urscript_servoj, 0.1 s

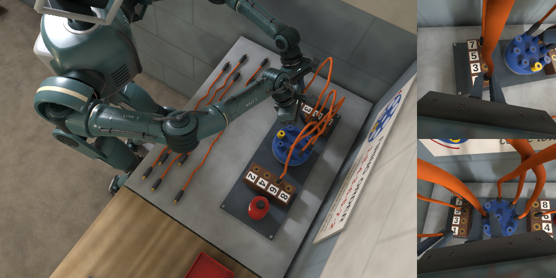R joints 99 5 -103 57 73 -67 64, 684 -31 177, 57 -6 -82, -10 -100 0, 14. L joints 83 26 -83 64 86 -55 -5, 678 104 121, 44 -39 -81, -66 -75 0, 14. Torso joints 330. Base. Camera 481 -600 1139, -6 42 -90, 98 21 3
servoj([1.7268, 0.0881, -1.7937, 0.9913, 1.2692, -1.1654, 1.1099]) # right
rq_move(222) # right
servoj([1.4436, 0.4606, -1.4510, 1.1117, 1.4981, -0.9526, -0.0916]) # left
rq_move(222) # left
set_torso([0.330])
set_base([0.000, 0.000, 0.0000])

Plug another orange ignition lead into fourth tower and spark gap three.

servoj([1.6676, 0.0211, -1.7865, 0.8057, 1.2654, -1.1118, 1.0114]) # right
rq_move(255) # right
servoj([1.4182, 0.3517, -1.4400, 0.9457, 1.5057, -0.9276, -0.1670]) # left
rq_move(254) # left
set_base([0.000, 0.000, 0.0001])
